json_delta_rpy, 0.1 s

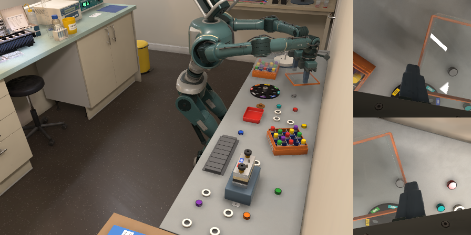R 555 -177 115, 2 -2 -100, 29 -96 3, 0. L 508 -26 112, -1 2 -100, 29 -96 -2, 0. Base. Camera 321 -1801 915, -23 80 -55, 97 25 -5

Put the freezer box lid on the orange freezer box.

{"right": {"position": {"x": 1.0, "y": -12.3, "z": -0.6}, "rotation": {"roll": 0.1, "pitch": 0.1, "yaw": 1.2}}, "left": {"position": {"x": -3.3, "y": -14.3, "z": -0.9}, "rotation": {"roll": 0.0, "pitch": 0.1, "yaw": 1.8}}}
